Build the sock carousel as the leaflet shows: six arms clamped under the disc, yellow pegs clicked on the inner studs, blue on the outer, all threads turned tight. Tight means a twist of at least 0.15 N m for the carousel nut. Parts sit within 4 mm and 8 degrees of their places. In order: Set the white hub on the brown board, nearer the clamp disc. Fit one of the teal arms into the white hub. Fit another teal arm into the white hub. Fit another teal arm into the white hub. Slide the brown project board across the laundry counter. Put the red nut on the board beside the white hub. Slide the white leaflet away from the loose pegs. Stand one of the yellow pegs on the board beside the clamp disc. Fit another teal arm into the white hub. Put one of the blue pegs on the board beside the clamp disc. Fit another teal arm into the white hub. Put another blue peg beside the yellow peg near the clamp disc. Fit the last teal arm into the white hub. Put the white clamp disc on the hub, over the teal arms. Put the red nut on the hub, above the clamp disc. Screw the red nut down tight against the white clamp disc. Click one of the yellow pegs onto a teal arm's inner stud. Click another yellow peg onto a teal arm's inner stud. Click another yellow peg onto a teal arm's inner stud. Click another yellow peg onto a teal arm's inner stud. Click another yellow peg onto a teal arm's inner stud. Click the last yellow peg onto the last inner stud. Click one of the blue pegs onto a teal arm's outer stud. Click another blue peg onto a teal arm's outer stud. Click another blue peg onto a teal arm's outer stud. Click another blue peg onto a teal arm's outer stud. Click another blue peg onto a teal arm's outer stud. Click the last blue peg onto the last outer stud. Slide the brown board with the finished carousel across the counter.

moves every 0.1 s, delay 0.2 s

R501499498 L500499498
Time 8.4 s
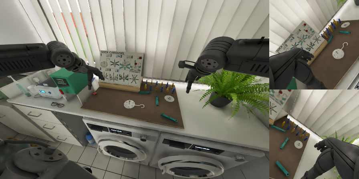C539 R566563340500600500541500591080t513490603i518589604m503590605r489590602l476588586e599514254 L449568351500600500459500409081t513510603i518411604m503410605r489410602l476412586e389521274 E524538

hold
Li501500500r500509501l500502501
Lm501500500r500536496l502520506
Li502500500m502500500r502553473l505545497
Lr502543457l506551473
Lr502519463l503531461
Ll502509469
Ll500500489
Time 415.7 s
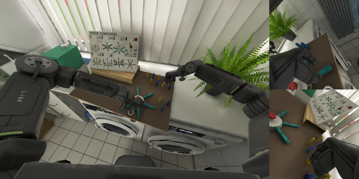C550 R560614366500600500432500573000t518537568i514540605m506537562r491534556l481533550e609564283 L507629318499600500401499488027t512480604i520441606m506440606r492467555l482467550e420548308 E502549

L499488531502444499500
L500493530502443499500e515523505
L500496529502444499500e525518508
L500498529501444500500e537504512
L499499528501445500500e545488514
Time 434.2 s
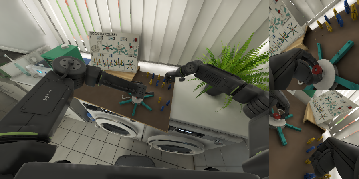C550 R560614366500600500432500573000t518537568i514540605m506537562r491534556l481533550e609564283 L505631347500600500515500401022t513480604i520446605m506446606r492466556l482468550e442552313 E502549

Li499509498m500509497l501500498
Lr500500498
Lt501483495i498509497r500500498l500500498
Lt501479493i498511496m500510496r500500498l500500498
L499501499t502472489i498514495m499514494r500500498
L499502499t502471488i498515495r500500498l500499498
L499503499t502470487i497516494m499515493r500500498
Lr500499498
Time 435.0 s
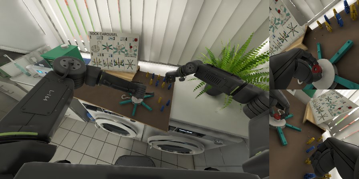C550 R560614366500600500432500573000t518537568i514540605m506537562r491534556l481533550e609564283 L505631347500600500515500401019t513477604i520447605m505446605r492466550l482467545e442552313 E502549

L498503499
L498503499500501500500
L498504499500509500500
L498504499500518500500r499499499l500499499
L498504499500525500500
L498503499500528500500
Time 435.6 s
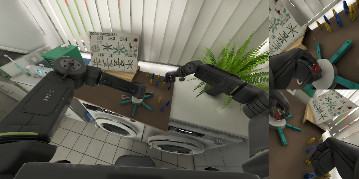C550 R560614366500600500432500573000t518537568i514540605m506537562r491534556l481533550e609564284 L506631347500600501513501401018t513477604i519446605m504446605r492465548l482466544e441552314 E502549

L498503498500529500500
L498503498500530500500t496471488m501513495
L499504498499530500500
L499503498499529500500t492471488i499518494m501511496
L499503498500524500500t490471488
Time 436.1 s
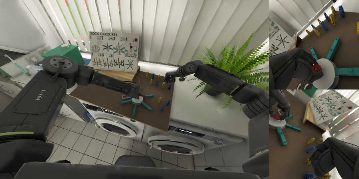C550 R560614366500600500432500573000t518537568i514540605m506537562r491534556l481533550e609564284 L505631347500600501476501403017t520477604i519446605m504448604r491464547l482465543e434550313 E502549

L499504497500518500500
L499504497500514500500t489471487
L500499499500498500500
hold
hold
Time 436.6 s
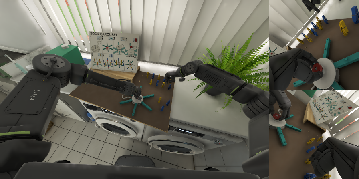C550 R560614366500600500432500573000t518537568i514540605m506537562r491534556l481533550e610564283 L505631347500600501448500414017t514477604i521445606m505449604r491464547l482465543e430548312 E502549

Lt500471488m499510496
Lt505472489i496516494m499511495
hold
Lt506478493i497512496m499509497
Lt502492498i499504499m500503499
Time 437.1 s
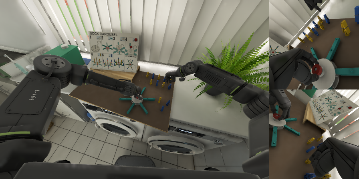C550 R560614366500600500432500573000t518537568i514540605m506537562r491534556l481533550e609564283 L505631347500600501453501412016t505476603i521448605m506448605r491464547l482465543e430549311 E502549

Lt499500500i500499500m500499500
L499500499t499501500i500499500m500499500
Lt500501500i500498500m500498500
Lt500502500i500498500m500498500
Lt501505500i500493500m500494500r500501501l500500501
Lt504506500i499492499m500492500r500501504l501502502
Lt506504500m500494500r500501503l500502504
Lt505501501r500501506l500501503
Lt504500500i499499500
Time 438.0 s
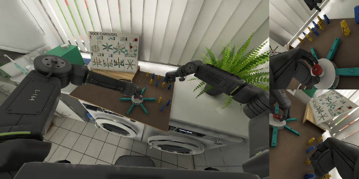C550 R560614366500600500432500573000t518537568i514540605m506537562r491534556l481533550e609564283 L505631347500600500453500412030t506483604i521440605m505440605r491465549l482466544e430549311 E502549

L499498498t502500500l500500501
L499497497t502496500i499502500m500503500r500500502l501500503
Li500504500m500505500
Lt500496500
Lt500496500i500504500m500505500l500500501
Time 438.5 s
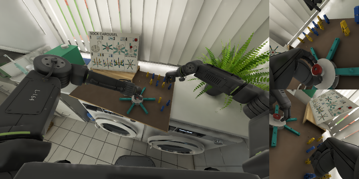C550 R560614366500600500432500573000t518537568i514540605m506537562r491534556l481533550e609564283 L505631347500600500453500412033t512483604i520437605m505438605r491466555l482467548e430549311 E502549

Li500503500m500505500
Lt500502500i500504500m500505500
Lt500502500m499500500
Li500504500m500499499
Li500504500
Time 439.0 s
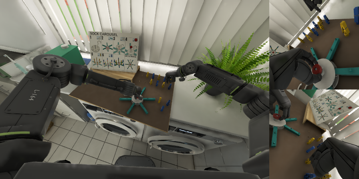C550 R560614366500600500432500573000t518537568i514540605m506537562r491534556l481533550e609564283 L505631347500600501453500412024t512481604i520444605m505445606r491466556l482467550e430549311 E502549

Lt500495499i500501499m500503499
Lt501489498i499503499m500507499r500500498l500500498
Lt501490498m500506499l501500498
Lt501490498i499505499m500506498r500500497
Lt501488497i499506498m499507497l501499498
Lt501487497r500500498
Li499507498m500508497r500500498l500500498
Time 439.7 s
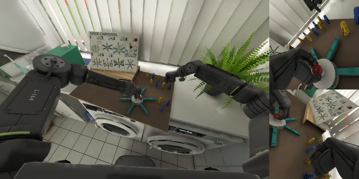C550 R560614366500600500432500573000t518537568i514540605m506537562r491534556l481533550e610564283 L505631347500600501453500412021t512479604i520445605m505446605r492466553l482467548e430549311 E502549

Lt502487497r500500498l500500498
Lr500500498
hold
L499499497r500500498l500500498
L498499494
L497499493
hold
Lr500499499l500499499
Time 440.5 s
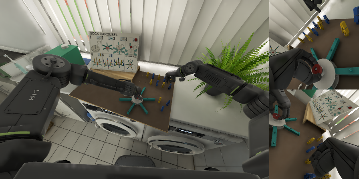C550 R560614366500600500432500573000t518537568i514540605m506537562r491534556l481533550e609564283 L505631346500600500453500412020t512479604i520445605m506446605r492467549l482466544e430549311 E502549

hold
hold
Rt500500502i500503501
Rt499498515i499515504m499501510 Lr500499499
Rt497484532i500527504m498509527
Rt496464533i502540500m499533539l501500500
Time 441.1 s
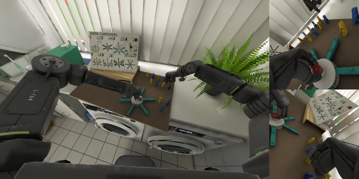C550 R560614366500600500432500573000t518537569i514542605m505537563r491534556l481533550e609564283 L505631345500600500453500412020t513479604i520445605m506446605r492466548l482465543e429549311 E502549

Rt496456519i504534497m500550530
Rt498471505i505521496m502542513
Rt499485499i504509498m502521502
Rt500494499i502504499m501508500
Rt500496499m500503500
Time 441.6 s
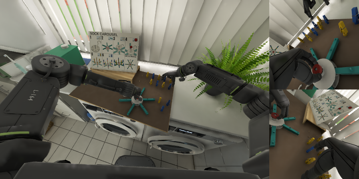C550 R560614366500600500432500573078t513495604i518586605m505585605r491534556l482533550e609564283 L505631345500600500453500412020t513479604i520445605m506447605r492465547l482465542e429549311 E502549

hold
R493501489500496500500t500509501i500494501m500494500 Lt500493499i500503500m500504499
R484503473500488500500t500511501i500489501m500488500 Lt500499500i500501500m500501500
R473506455500480500500t500511501i500487501m500488500 Lt500501500i500499500m500499500
R466509442500474500500t500511500i500489500m500489500 Lt500501500i500498500m500498500
R465512441500473500500t500511500i500490500m500488500 Lt500502500i500498500m500498500
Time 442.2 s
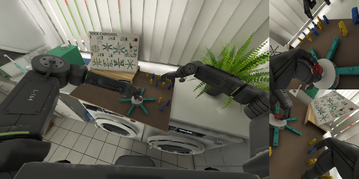C550 R559615363500600500429500570072t513498605i519582606m505583606r491534556l482533550e610564282 L505631345500600500453500412022t513480604i520445605m506446605r492465547l482465542e429549311 E502549

R471515449500477500500t500511500i500490500m500488500 Lt500503500i500497500m500497500
R479514464499483500500t500511500i500490500m500488500 L498495499t500505500i500495500m500493500r500501503l500500501
R488509479t500510500i500490500m500495500 L495486499499501500500t500503500i500495500m500493500l500501504e496487498
Rt500503500m500494500e500499501 L487478500499502500500i500496500r500501506l500501503e488479496
Rt500504500 L474475501500505500500l501501505e478476491
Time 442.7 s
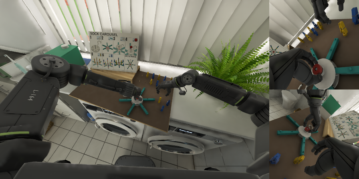C550 R547620343501600501410500544038t513514605i519565606m505564606r491534556l482533550e614567277 L505630345500600500453500412030t512483604i520441605m506441605r492465548l482465543e429549311 E502549

Rt500504499i500497499m500496499 L459476503500507500500e461477484
R498499498t500502500i501500500m500499500 L443480504500510500500r500500502l501501503e449486477
L432484505499511500500r500500502e438496469
Ri500501500 L426486506500512500500l500500501e435502462
L424487505500513499500e440507459
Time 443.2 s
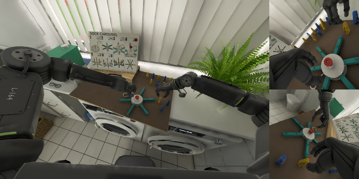C550 R546621341500600500409500540024t513521604i520557605m505558605r491534556l482533550e614567277 L493622346500600500446500416036t512485604i520437605m506436605r492466554l482467549e417541307 E502549

L425487506500513499500e446511457
L428487506500513500500e454512458
L434489505500512500500
L449491503500509500500
L470495501
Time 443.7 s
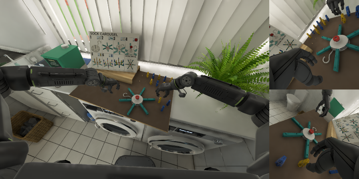C550 R546621341501600500409501540025t513520605i520558605m505558606r491534556l482533550e615567277 L463616349500600500432500426036t512485604i520437605m506436605r492466555l482467550e393543290 E502549

L487497500
hold
hold
hold
R500510498501500500500
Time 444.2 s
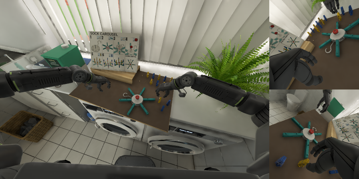C550 R546621341501600500409501540025t513520605i520558605m505558606r491534556l482533550e615567277 L450614350500600500427500432036t512485604i520437605m506436605r492466555l482467550e387545282 E502549

R500520498
R500526498
R500527499
R500526499500500501500
R500524499t500504500i500497500m500497500
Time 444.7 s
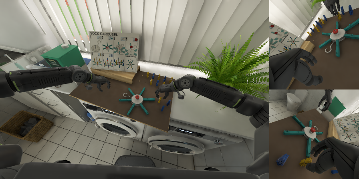C550 R546626341501600501409500540025t513520605i520558605m505558606r491534556l482533550e614569277 L450614350500600500427500432036t512485604i520437605m506436605r492466555l482467550e387545282 E502549

R500518499t500507500i500495500m500494500
R500512498i500495500
Rt500506500i500495500m500494500
Rt500506500i500495500m500494500
Rt500506500i500495500m500494500
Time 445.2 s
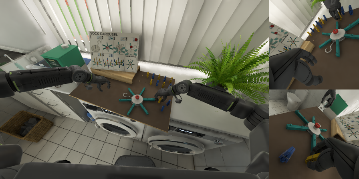C550 R546635341500600500408500540015t513526605i520554605m505553606r491534556l482533550e613573277 L450614350500600500427500432036t512485604i520437605m506436605r492466555l482467550e387545282 E502549

Rt500501500i500495500
Rt500506498i500498499m500497498
Rt501512496i499497498m500496497r500500498l500501498
Rt501517493i499495497m499494496l501500498
Rt501516494r500500497l501500498
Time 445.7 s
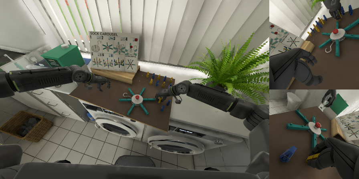C550 R546635341500600500409500540008t513528606i520549606m506548606r491534556l482533550e613573277 L450614350500600500427500432036t512485604i520437605m506436605r492466555l482467550e387545282 E502549

Ri499493498m499492497l501500498
Rt501514495r500500498
R500495499r500500498l500500498
R500487499
R500479500500501500500i498492497r500500498l500500498
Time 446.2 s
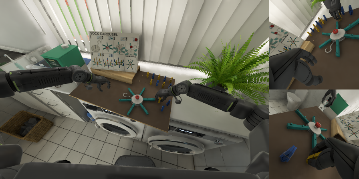C550 R546635341500600500409500540006t513531604i520550605m505549606r492534552l482533547e613573277 L450614350500600500427500432036t512485604i520437605m506436605r492466555l482467550e387545282 E502549

R499473500500503500500
R494473501500509499500r500501498l500501498
R488477502500519499500e500487505
R480483504500531499500e496492508
R472489505500543500500i499493498r500501498l500501499
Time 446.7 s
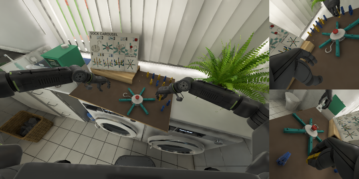C550 R545628341500600500410500544006t513531605i519550605m505549606r492534549l482533544e614570276 L450614350500600500427500432036t512485604i520437605m506436605r492466555l482467550e386545282 E502549

R466493507500551501500
R463494509502556501500
R464496510502555501500
R468500509503549501500e458517532
R475506506502539501500e463506529
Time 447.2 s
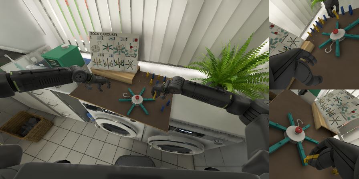C550 R535624343502600498448502586006t513531604i519550606m505549606r492535547l482535543e608572282 L450615350500600500427500432036t512485604i520437605m506436605r492466555l482467550e387545283 E502549

R484513504502526500500e472498523
R491514501501515500500e483495515
hold
hold
hold
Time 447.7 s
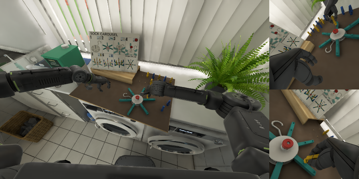C550 R525627346500600500497500600006t513531604i519550606m505549606r492535547l482535543e596575292 L450614350500600500427500432036t512485604i520437605m506436605r492466555l482467550e387545282 E502549

Rt500513495m500492496r500501500
hold
hold
hold
R501500499
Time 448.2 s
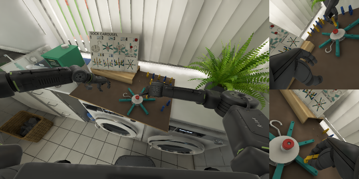C550 R525628346500600500499500600006t513530604i519549605m505549606r492536547l482535543e595574293 L450614350500600500427500432036t512485604i520437605m506436605r492466555l482467550e387545282 E502549

R502500499
hold
hold
hold
R502500499492503500500e495489507
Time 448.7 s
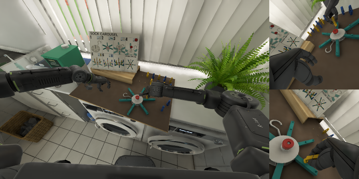C550 R525628346500600500499500600006t513530604i519549605m506549605r492536547l482535543e595574293 L450614350500600500427500432036t512485604i520437605m506436605r492466555l482467550e387545282 E502549

R502500499485505500500e490480513
R502500499485505500500
hold
hold
hold
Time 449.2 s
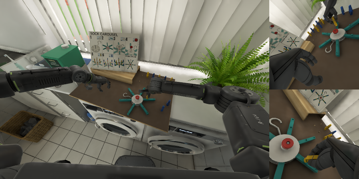C550 R525628346500599487503513599006t513530604i519549605m506548605r492536547l482535543e594570296 L450615350500600500427500432036t512485604i520437605m506436605r492466555l482467550e387545282 E502549

hold
hold
Rt501521492i499490496m499490495e498497502
R500501500t502524490i499489495m499489494
R500502500e498493503
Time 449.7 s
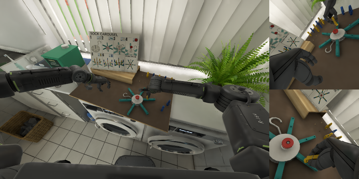C550 R525628346500599485504515599006t513530604i519549605m506548605r492536547l482535543e593569296 L450614350500600500427500432036t512485604i520437605m506436605r492466555l482467550e387545282 E502549

R500505499e498493503
R501506499e497495503
R501508499e499499501
R501510499
R501512499
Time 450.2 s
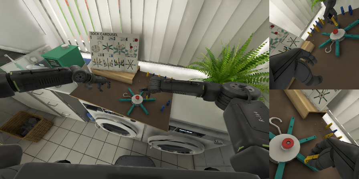C550 R525629346500599485504515599005t512530605i520548604m506548604r492536547l482535543e593567298 L450614350500600500427500432036t512485604i520437605m506436605r492466555l482467550e387545283 E502549

R502512499
R502512499i498492497m499491496
R502512499
Rt504525489m499491497
hold
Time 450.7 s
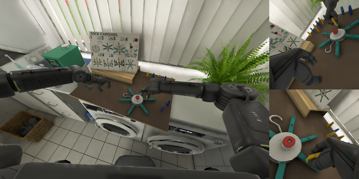C550 R525632346500599485504515599004t512529605i520546604m506547604r492536547l482535543e592567298 L450614351500600500427500432036t512485604i520437605m506436605r492466555l482467550e387545283 E502549

hold
Ri497491496
hold
Rt509519492i497489496m499491495
hold
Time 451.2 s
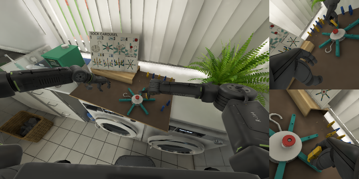C550 R525633346500599485504515599000t509534603i520548604m505546605r492536547l482535543e592568298 L450614351500600500427500432036t512485604i520437605m506436605r492466555l482467550e387545283 E502549

hold
R501499499t509519492i498487495m501494497
R502495499
R502490499t509519492i497486494
R501486500i496485493m499493496e501489502
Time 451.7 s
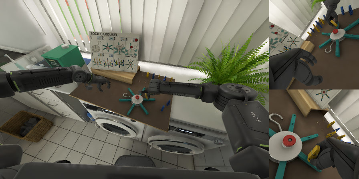C550 R525633346500599485504515599000t510535603i520549605m505544604r492536547l482535543e592568298 L450614351500600500427500432036t512485604i520437605m506436605r492466555l482467550e387545283 E502549

R501486499t507513496i497487495m499497499e500487503
Rm500499500e500491502
Rt507513495i497485494m500501501
hold
hold
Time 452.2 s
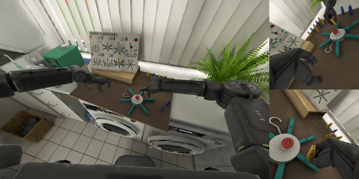C550 R525629346499599485504515599000t512535604i521550606m505542604r492536547l482535543e593565298 L450614350500600500427500432036t512485604i520437605m506436605r492466555l482467550e387545282 E502549

R502500498502505506500
R503501497504509513500t506515493m500499499
R505502496505513518500i498484493
R506502496506514519500t506516493
R506503495507514519500i498483493
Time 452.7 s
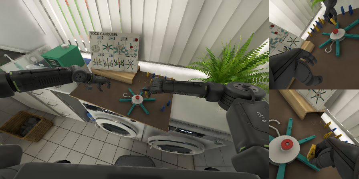C550 R526629346491599488509513599000t512535604i519551606m504542604r492536547l482535543e595566296 L450614350500600500427500432036t512485604i520437605m506436605r492466555l482467550e387545282 E502549

R505502495507514519500t506517492m500498499
R504503495508514519500i496483492e518514480
R504502496508513518500t507517492i494483492
R503502496506509513500t508517493i493482492m500497499
Ri495482492
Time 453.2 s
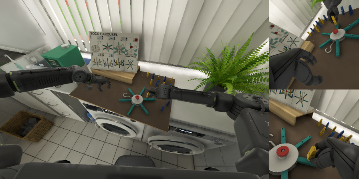C550 R526630345464593502526508596000t511537603i523549605m504543604r492536547l482535543e603572288 L450614350500600500427500432036t512485604i520437605m506436605r492466555l482467550e387545282 E502549

Rt509518492i494481491
Rt505517492i492490497m500493496
Ri493489496
hold
R500500499499504501500t502516492i495482493
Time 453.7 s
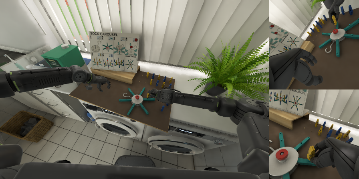C550 R527630344456589508531507595000t511539602i522552607m505541603r492536547l482535543e605574285 L450614350500600500427500432036t512485604i520437605m506436605r492466555l482467550e387545282 E502549

R500500499498510502500
R499500498496516502500
R499500498495519502500
R498500498495520503500t500517492
R499501498495521503500
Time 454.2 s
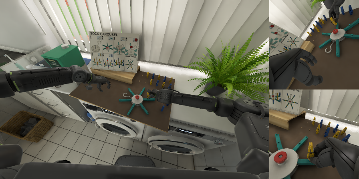C550 R526630344455589510541510591000t513538603i519553607m505540603r492536547l482535543e604576285 L450614350500600500427500432036t512485604i520437605m506436605r492466555l482467550e387545282 E502549

R498501497495521504500e488503509
R499501498495521504500t498517492i498481493e488497512
R499500498496517503500
hold
R500499499499505501500
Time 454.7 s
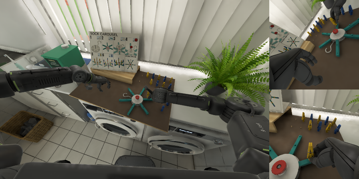C550 R526631344455587517565519574000t512538603i520553607m505540603r492536547l482535543e599578288 L450614350500600500427500432036t512485604i520437605m506436605r492466555l482467550e387545282 E502549

Rt497517491
hold
Rt503519491i498483494m499494497
R500500498501500500500
R501501497507500500500t502518491
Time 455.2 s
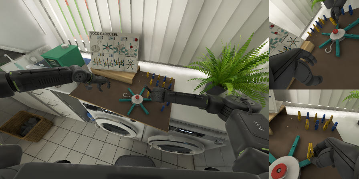C550 R526631344455587519569521569000t512538603i520553607m505540603r492536547l482535543e598577290 L450614350500600500427500432036t512485604i520437605m506436605r492466555l482467550e387545282 E502549

R501503496513500501500t503517491i495485494e504505494
R501504495518500501500i495486495
R501504495520500502500t504516492
R500505495515500502500
R500506497
